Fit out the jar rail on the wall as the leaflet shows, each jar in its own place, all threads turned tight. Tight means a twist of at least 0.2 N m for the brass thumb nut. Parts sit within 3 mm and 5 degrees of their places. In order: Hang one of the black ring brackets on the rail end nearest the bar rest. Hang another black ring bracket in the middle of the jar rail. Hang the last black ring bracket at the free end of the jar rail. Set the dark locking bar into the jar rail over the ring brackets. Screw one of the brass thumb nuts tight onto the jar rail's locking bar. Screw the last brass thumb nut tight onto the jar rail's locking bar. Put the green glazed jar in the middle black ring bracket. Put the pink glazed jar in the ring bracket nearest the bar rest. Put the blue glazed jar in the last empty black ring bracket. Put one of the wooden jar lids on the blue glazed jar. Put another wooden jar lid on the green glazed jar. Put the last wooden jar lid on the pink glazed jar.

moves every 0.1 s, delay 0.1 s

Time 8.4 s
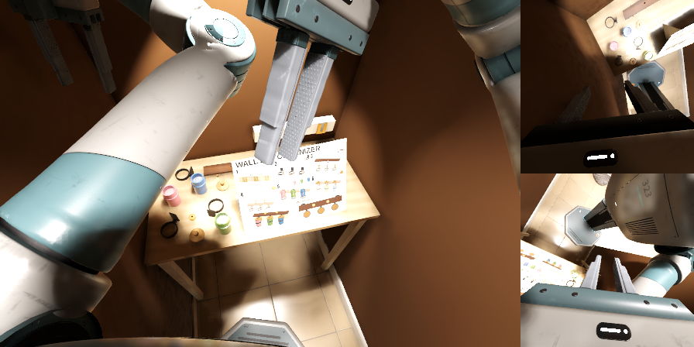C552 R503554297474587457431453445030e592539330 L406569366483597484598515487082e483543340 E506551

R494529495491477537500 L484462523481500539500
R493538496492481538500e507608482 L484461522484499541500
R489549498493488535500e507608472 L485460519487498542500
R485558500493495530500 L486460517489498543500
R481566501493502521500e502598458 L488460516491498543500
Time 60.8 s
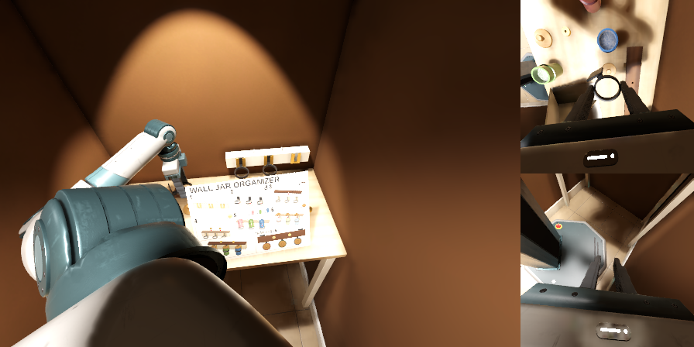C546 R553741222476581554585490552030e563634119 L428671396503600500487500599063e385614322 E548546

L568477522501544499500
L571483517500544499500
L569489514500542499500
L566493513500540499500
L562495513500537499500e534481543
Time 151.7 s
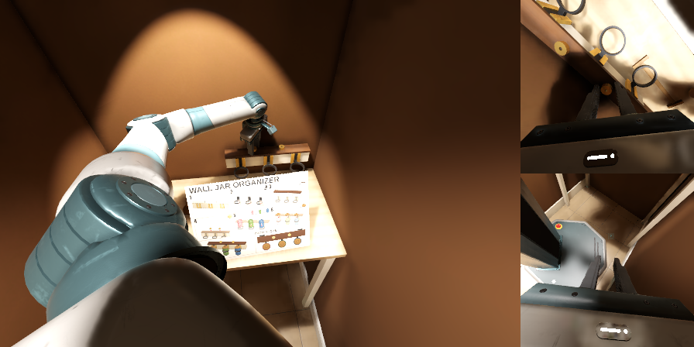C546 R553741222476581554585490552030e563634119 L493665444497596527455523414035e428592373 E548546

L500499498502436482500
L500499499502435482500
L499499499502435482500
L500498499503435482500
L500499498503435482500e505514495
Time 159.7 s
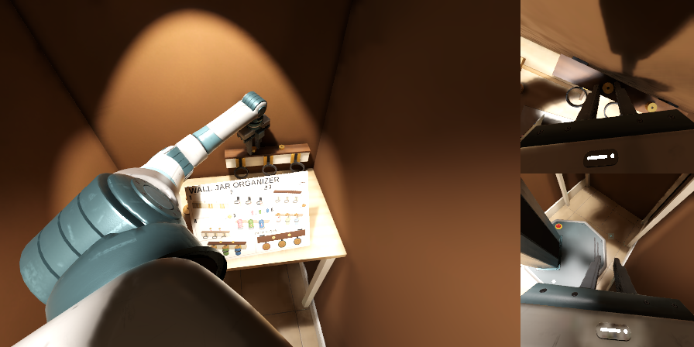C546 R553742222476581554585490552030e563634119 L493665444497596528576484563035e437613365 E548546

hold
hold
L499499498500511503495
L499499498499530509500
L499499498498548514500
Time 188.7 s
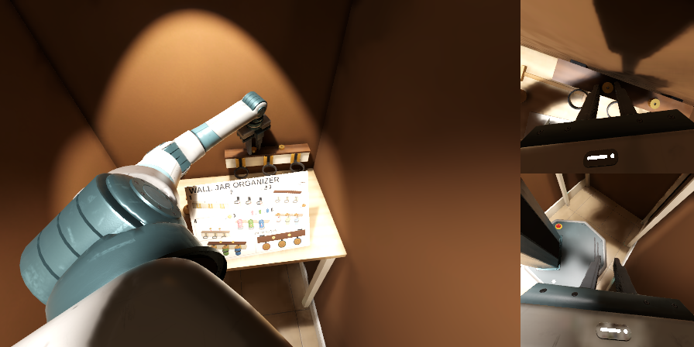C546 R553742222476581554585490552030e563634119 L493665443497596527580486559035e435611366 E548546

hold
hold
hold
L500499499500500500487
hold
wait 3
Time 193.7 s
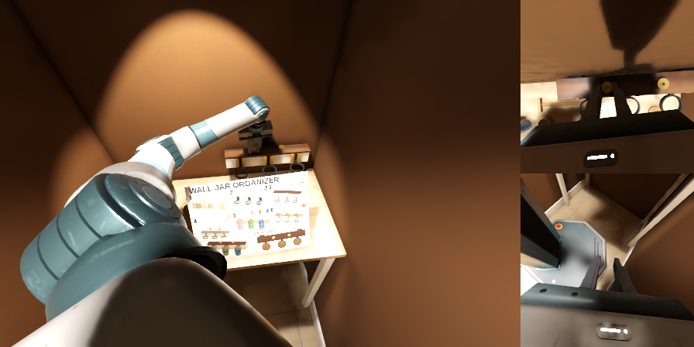C546 R553742222476581554585490552030e563634119 L493665443495594532599500516024e431606368 E548546

L499498498500526501500
L499498498501526501500
L499498499501526501500
L499498498500525500500
L499498499500525500500
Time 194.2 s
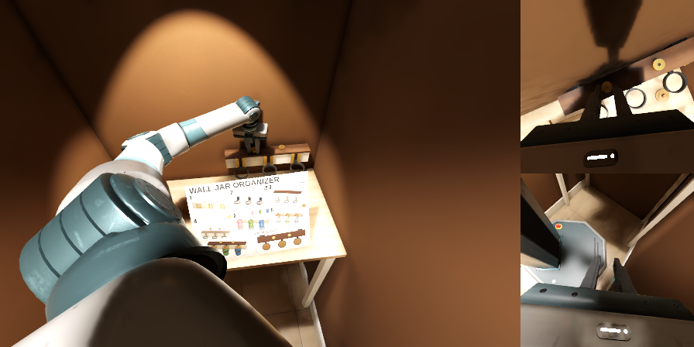C546 R553742222476581554585490552030e563634119 L493665443506594532598500481025e424602367 E548546

L499498499500525500500
L499498499501525500500
L499498499501521501500
L499498498501514501500
hold
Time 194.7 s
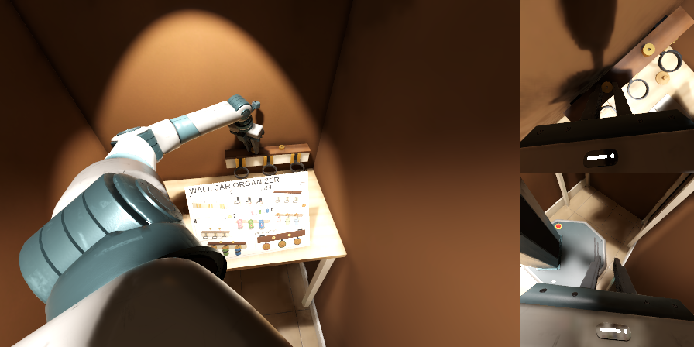C546 R553742222476581554585490552030e563634119 L493665443516594529588500452025e419598367 E548546

hold
L500498499500502500500
hold
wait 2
L500498499500501500510
hold
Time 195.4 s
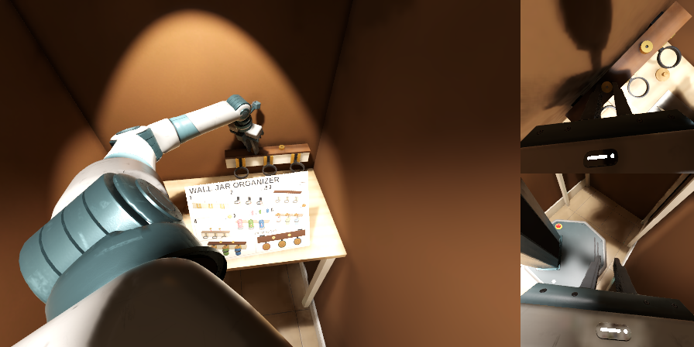C546 R553742222476581554585490552030e563634119 L493665443517594528586500449025e419597367 E548546

hold
L499499498
hold
hold
hold
L499493496
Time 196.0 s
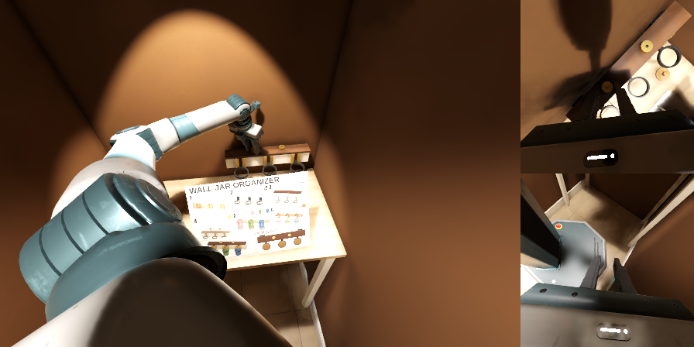C546 R553742222476581554585490552030e563634119 L493665443517594528585500448035e419597367 E548546

L498486494
L496475491
L495469490
L496474492
L497484494
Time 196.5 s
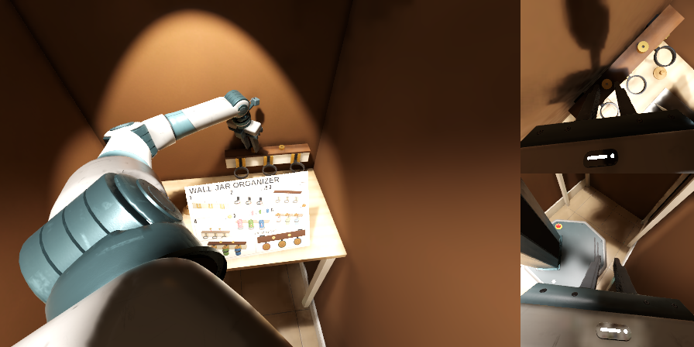C546 R553742222476581554585490552030e563634119 L492660441517594528585500448035e416594367 E548546

hold
hold
hold
Le500498501
Le498489503
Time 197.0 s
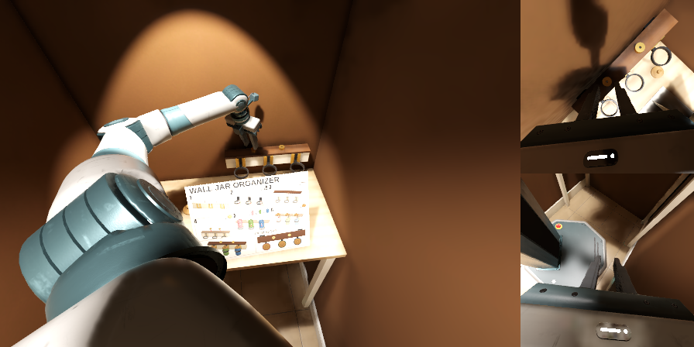C546 R553742222476581554585490552030e563634119 L491656440517594528585500448035e414591367 E548546

Le497483505
L500498499e497477507
Le497476507
Le498476507
Le498476506
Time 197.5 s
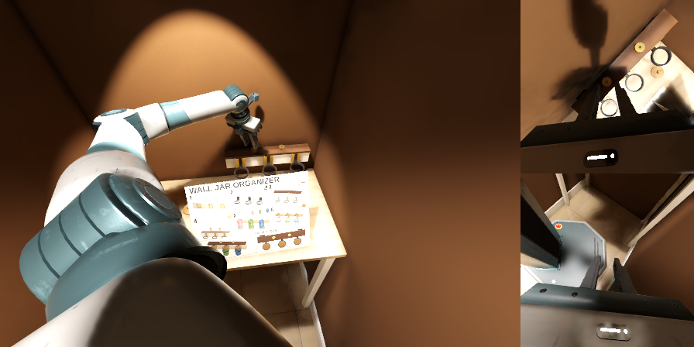C546 R553742222476581554585490552030e563634119 L491656440517594528585500448035e413585369 E548546

Le499479505
Le500481505
Le500483504
Le502484505
Le500485503
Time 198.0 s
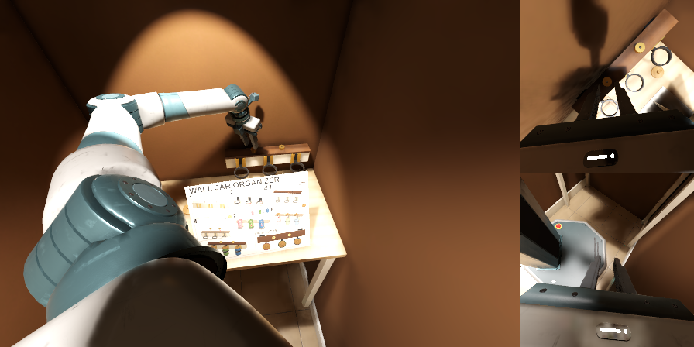C546 R553742222476581554585490552030e563634119 L491656441517594528585500448035e413576371 E548546

Le502486504
hold
hold
hold
hold
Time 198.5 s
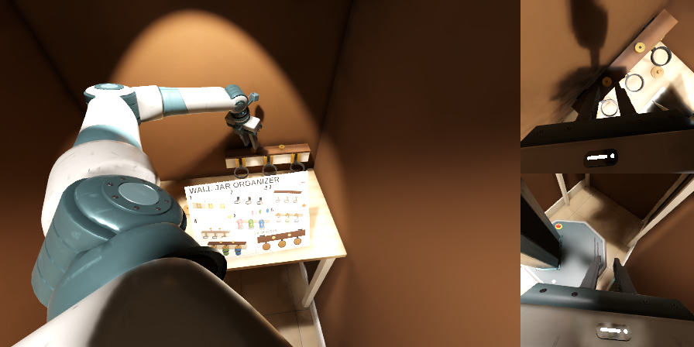C546 R553742222476581554585490552030e563634119 L491656441517594528585500448035e413572372 E548546

hold
L496493485499497501500
L491487469497492502500
L485480451494487503500
L482476440492483503500
L481475434490480504500
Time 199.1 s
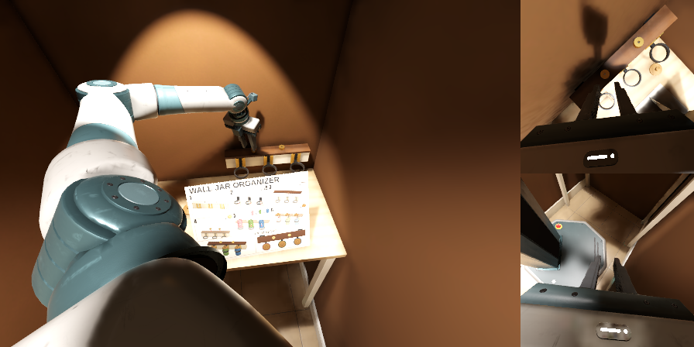C546 R553742221476581554585490552030e563634119 L489653433514595527589500454035e410568371 E548546

L481476432489478504507
L482476432488478503500
L482476432488477503507
L483475430488477502500
L483475428488478502506
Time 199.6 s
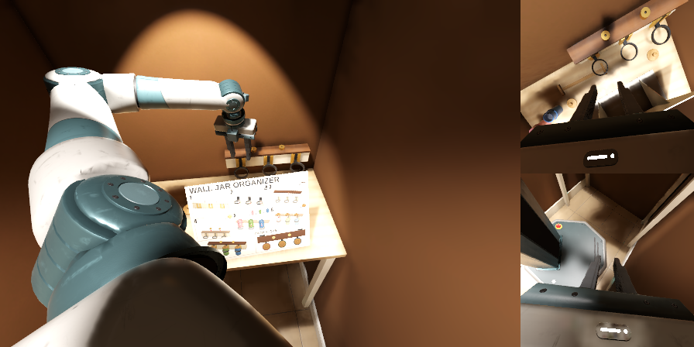C546 R553742222476581554585490552030e563634119 L481644408503599516598500481049e402560367 E548546

L481478427488479501500
L478483427489481500507
L471495431492487500500e472471475
L463507437495493500506e470468470
L456519445e469466467
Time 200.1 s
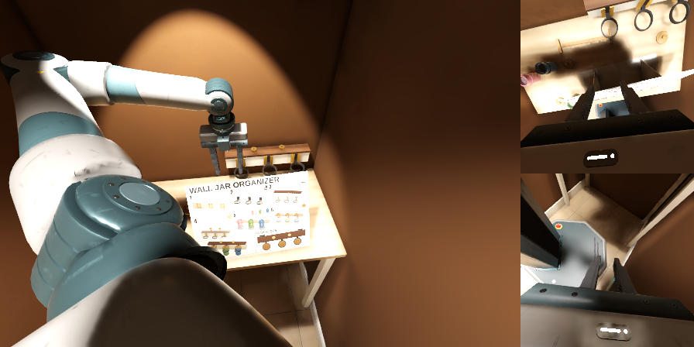C546 R553742222476581554585490552030e563634119 L473636380500600503600500509062e393550360 E548546

L451527451498499500505
L449534457
L448538461
L449540465
L449542467
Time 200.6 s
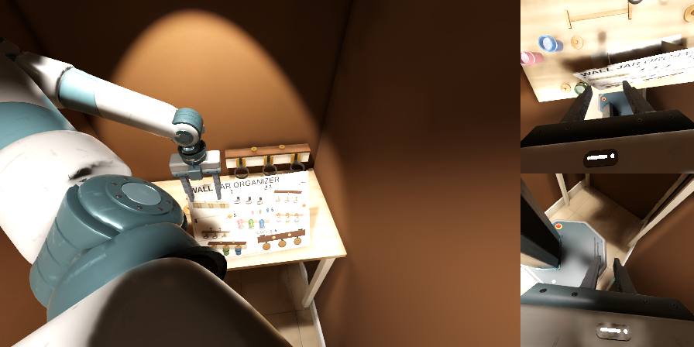C546 R553742222476581554585490552030e563634120 L454648362500600501599500511073e383537348 E548546

L450544469e493491489
L450546470e494498493
L454547473e496507498
L458548476
L468544481
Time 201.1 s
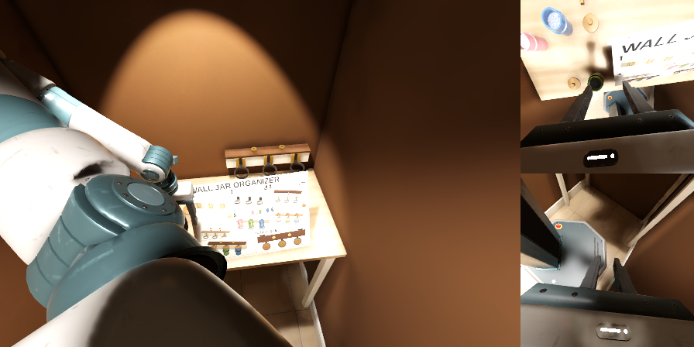C546 R553742222476581554585490552030e563634120 L434666350500600501599500511073e380534344 E548546

L477537487
L488525492
L494513496500500500500
hold
hold
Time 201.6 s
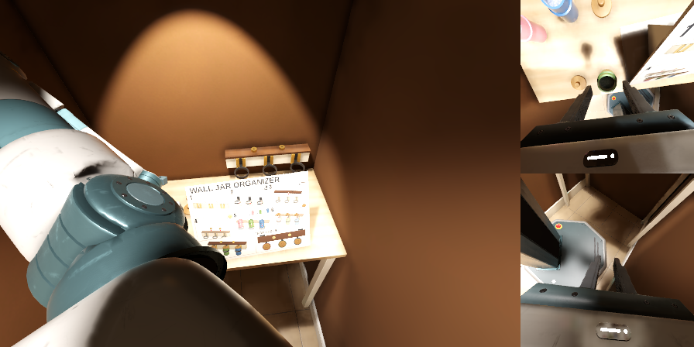C546 R553742222476581554585490552030e563634119 L425680345500600500599500511073e381540347 E548546

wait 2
L501499499
L501501499
L501509500
L501519500
L501526500
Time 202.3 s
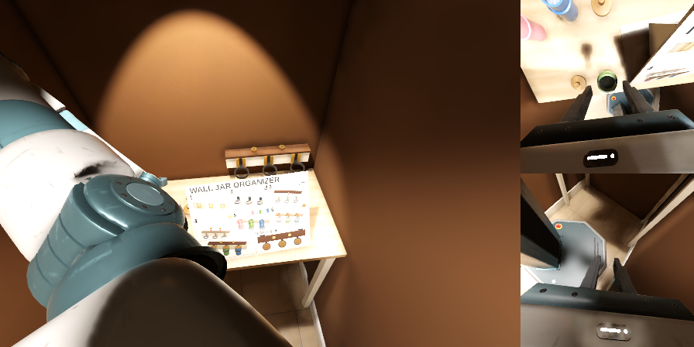C546 R553742222476581554585490552030e563634120 L425681345500600500599500511073e382541348 E548546

L501528500
L500524500
L500519499
L500511499
hold
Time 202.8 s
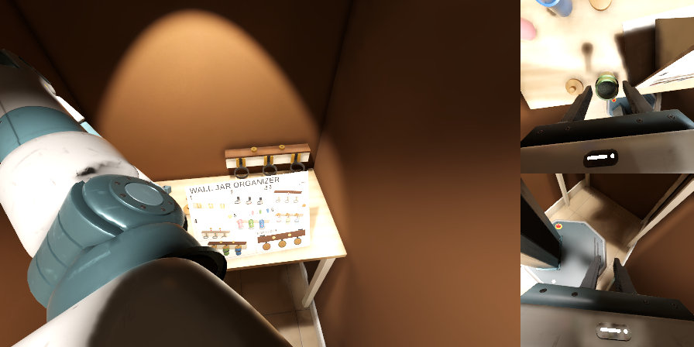C546 R553742222476581554585490552030e563634119 L425691345500600500599500511073e385549353 E548546

hold
hold
hold
L500499499500500500460
L500499499500500500460
L500499499500500500460
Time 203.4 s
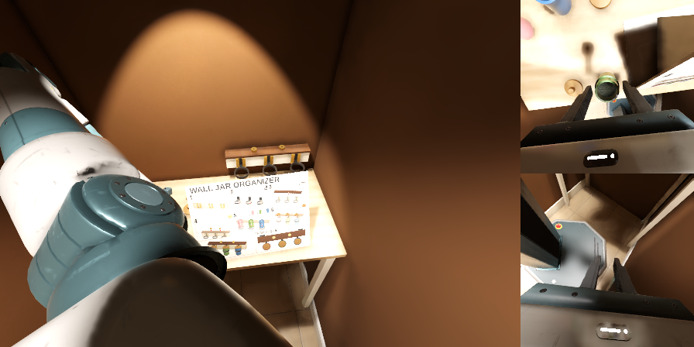C546 R553742222476581554585490552030e563634120 L425693345500600500599500511064e386551354 E548546

L500499499500500500490
L500499499500500500490
L500499499500500500490
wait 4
L495489508
L489477517
L482466530
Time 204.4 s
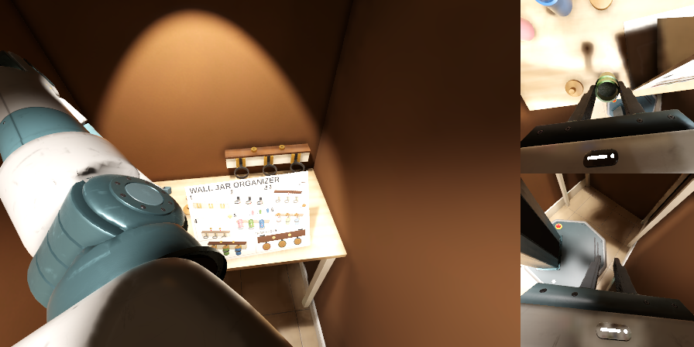C546 R553742222476581554585490552030e563634119 L424691347500600500599500511052e386550353 E548546

L478459540
L480456549e495458484
L485455555e498462487
L495457558
L505459559
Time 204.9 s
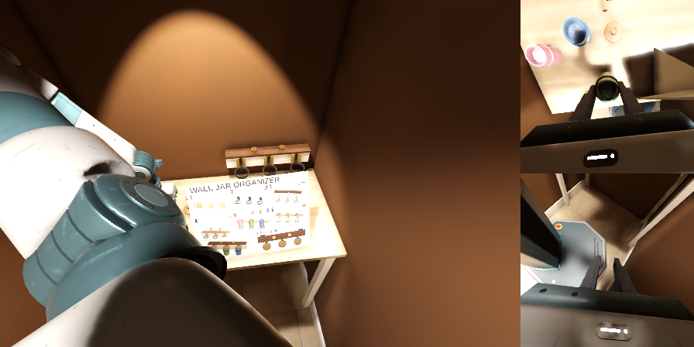C546 R553742222476581554585490552030e563634120 L417676364500600500599500511052e383534347 E548546

L517463558
L528467556
L539471552
L547475549
L553479545
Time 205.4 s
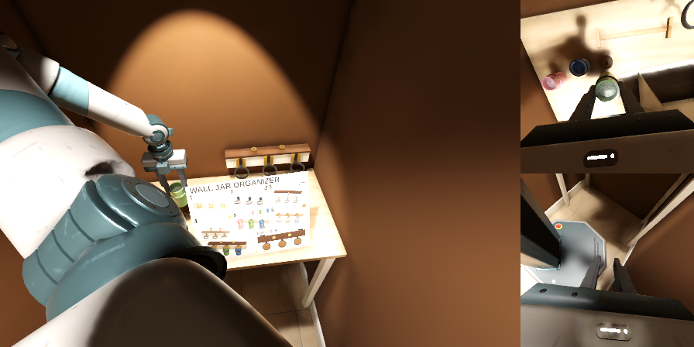C546 R553742222476581554585490552030e563634119 L426663387500600500599500511052e384531348 E548546

L557483542
L560486539
L562488537
L563490535
L565492533
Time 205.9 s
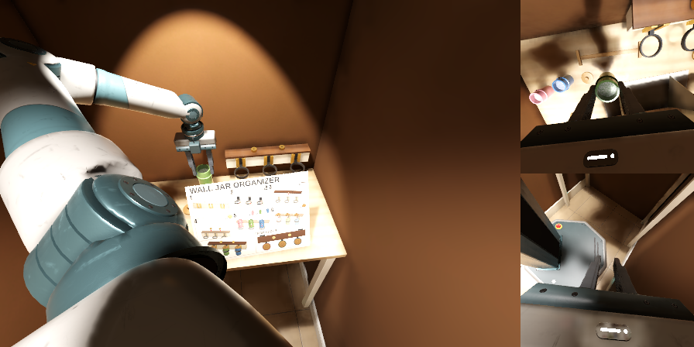C546 R553742222476581554585490552030e563634119 L449657404500600499599500511052e390545357 E548546

L566494530
L567495528
L567497527e547547527
L568498526e554543527
L568500525e559539526
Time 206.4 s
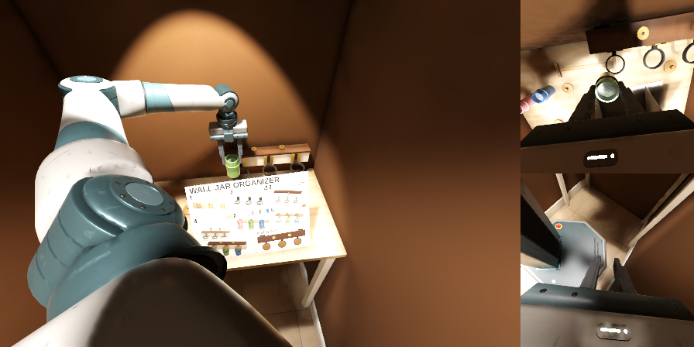C546 R553742222476581554585490552030e563634119 L475656416500600499599500511052e405566368 E548546

L568501523e561535523
L567502521e564530521
L563503520
L554505516
L543507512
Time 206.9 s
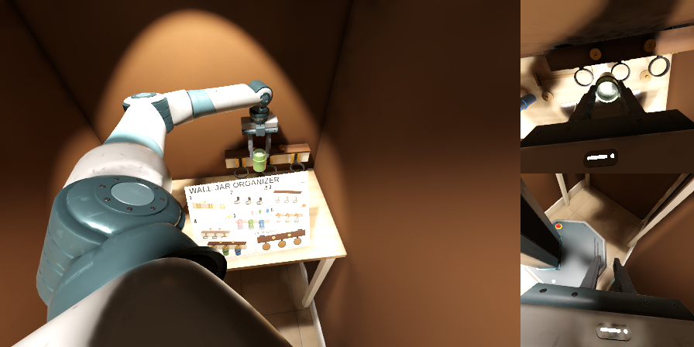C546 R553742221476581554585490552030e563634119 L501658425500600499599500511052e429580377 E548546

L527505506
L514502502
hold
hold
hold
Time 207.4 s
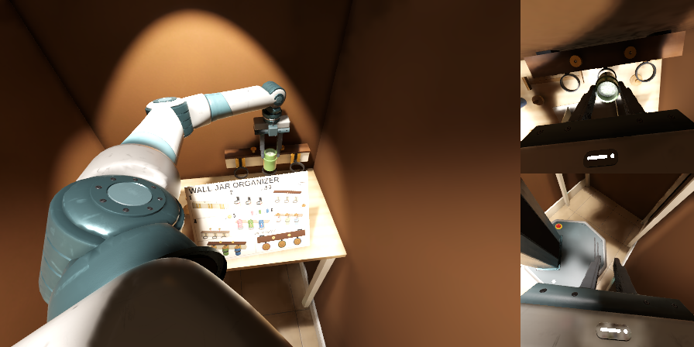C546 R552742221476581554585490552030e563634119 L510660428500600500599500511052e441584379 E548546

hold
L499502499
L498507499
L498511499
L499513499
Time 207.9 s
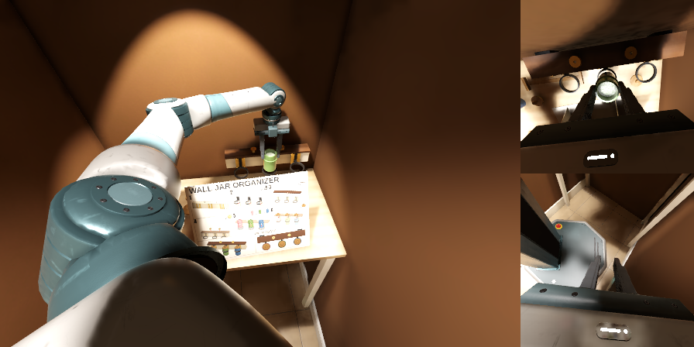C546 R552742221476581554585490552030e563634119 L510661428500600500599500511052e441584379 E548546

L499518499
L499523499
L499527499
L500527498
L500523498
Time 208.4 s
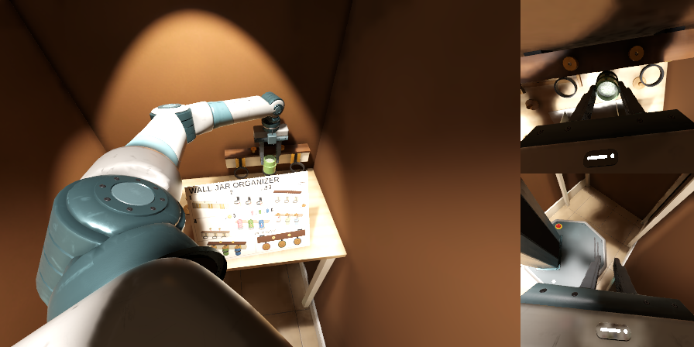C546 R553742221476581554585490552030e563634119 L510670428500600500599500511052e442588378 E548546

L500518498
L500512499
L500508499
hold
hold
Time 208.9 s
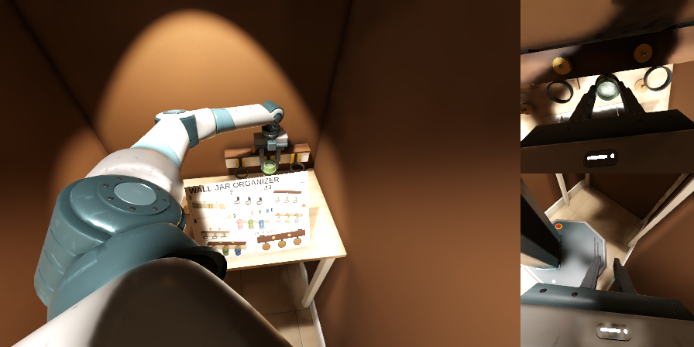C546 R553742221476581554585490552030e563634119 L510677428500600500599500511052e444591378 E548546

hold
L500500498500500500516
hold
hold
hold
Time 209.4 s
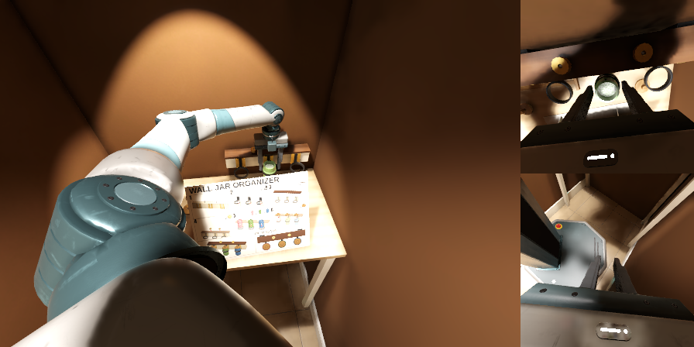C546 R553742221476581554585490552030e563634119 L510678428500600500599500511068e444592378 E548546

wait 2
L499491499
L499483499
L500471499
L497464498500499500500
L481466493501494500500
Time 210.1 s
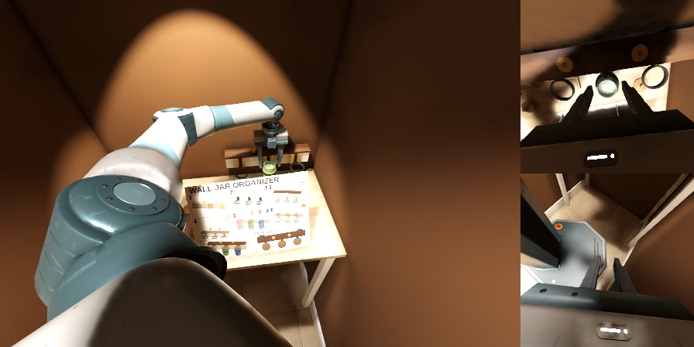C546 R552742221476581554585490552030e563634119 L510672428500600500599500511068e443590378 E548546

L463473488502487501500e458477496
L446482482503481501500
L437488479503477501500
L432492478503474501500
L431494478504472502500
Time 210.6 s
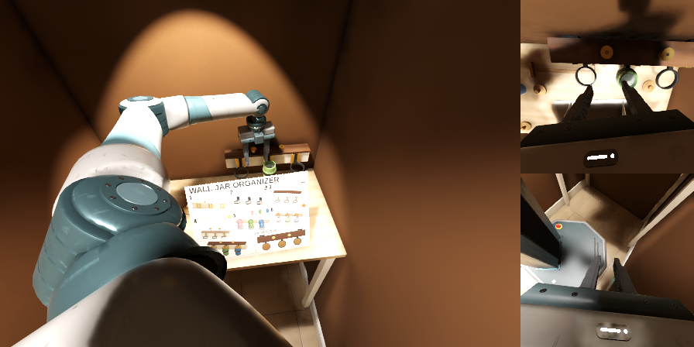C546 R553741221476581554585490552030e563634119 L493664423499600504595500532068e427581376 E548546

L431496478504470502500
L430497478504469503503
L429500478503468503500
L429502478503467504500
L429506478503466504500
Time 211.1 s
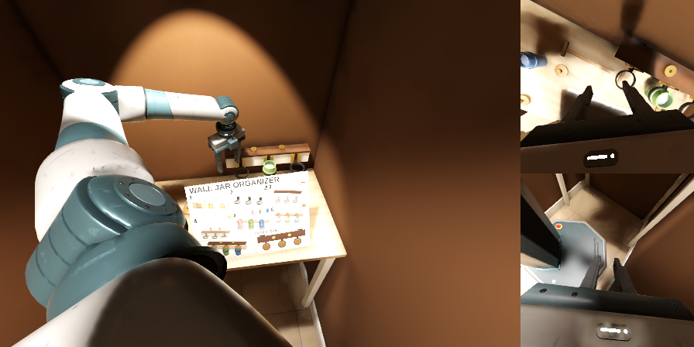C546 R553741222476581554585490552030e563634119 L465663416493599508573500568071e405567368 E548546

L430508477503465505500
L430510477503465505500
L430511476502464505500
L430512476501465506500
L431513475501465506500
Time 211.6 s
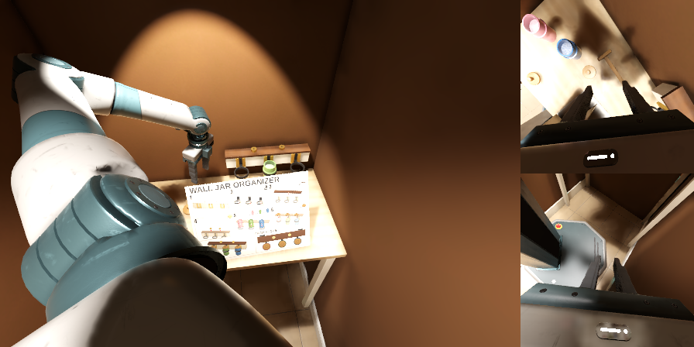C546 R553742222476581554585490552030e563634119 L437667407483598506532500595071e395553361 E548546

L431513474501466506500
L431513473500466506500
L432512471500467506500e492485491
L433511470499468506500e493489492
L434511469499469505500
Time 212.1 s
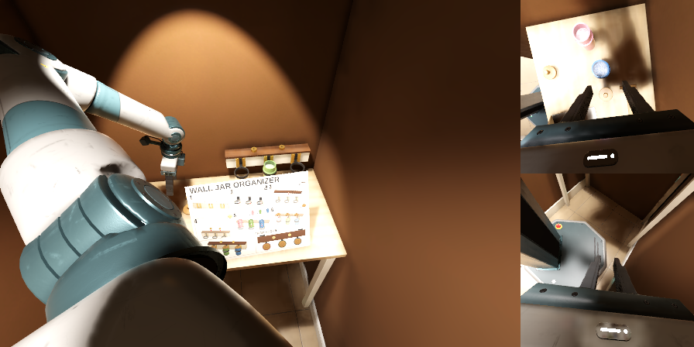C546 R553742222476581554585490552030e563634119 L409673397474596496485500599071e391545358 E548546

L434511469498471505500
L436511470498473504500
L440510472499476504500
L448508476499481503500
L458506480499485503500
